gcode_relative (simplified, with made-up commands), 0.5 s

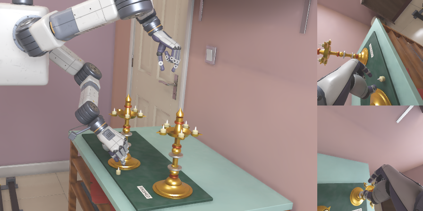R 540 -202 1234, 0 0 -100, 86 -50 0, 14, tips 15 26 125, 15 67 126, 6 43 74, -10 40 66, -22 39 59. L 385 -167 865, 47 17 -87, -34 94 0, 14, tips 15 -27 124, 15 -67 125, 6 -44 72, -10 -40 65, -21 -38 58. Base. Camera -83 -1474 1440, 41 88 -24, 91 -40 8

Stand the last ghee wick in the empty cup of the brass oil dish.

T2 G91 G1 X-3.1 Y-2.7 Z-26.0 A0.0 B0.0 C0.0 S14.7
